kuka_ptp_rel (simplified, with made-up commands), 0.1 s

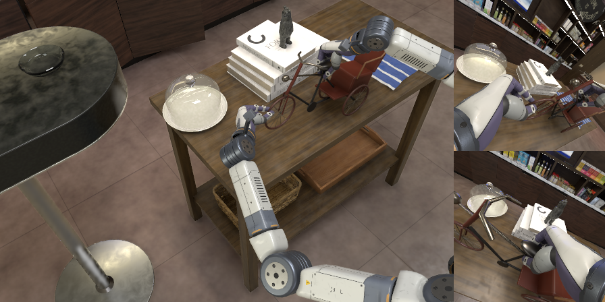R joints 84 25 -60 67 58 -73 42, 749 -123 205, 7 24 -97, 100 -2 7, 0, tips 16 35 123, 21 52 125, 5 44 119, -12 48 122, -28 50 110. L joints 60 27 -37 66 93 -47 34, 745 100 181, 1 -94 -33, -100 -1 1, 0, tips 15 -37 124, 17 -54 126, 7 -43 69, -10 -40 61, -21 -39 55. Torso joints 645. Base. Camera 68 659 1064, 55 -33 -77, -58 -81 -7

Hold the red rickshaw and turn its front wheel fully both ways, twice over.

R: PTP_REL {A1 0.02, A2 -0.09, A3 -0.03, A4 -0.09, A5 -0.03, A6 0.01, A7 0.00}
R: SET_index({index_x 0.0, index_y -1.5, index_z 0.2})
R: SET_middle({middle_x 0.0, middle_y -1.4, middle_z 0.0})
L: PTP_REL {A1 1.63, A2 -0.83, A3 -1.65, A4 0.21, A5 -2.67, A6 -0.51, A7 2.39}
L: SET_middle({middle_x 0.0, middle_y 0.0, middle_z -1.6})
L: SET_ring({ring_x 0.1, ring_y -0.4, ring_z -0.9})
L: SET_little({little_x -0.3, little_y -0.5, little_z -1.2})
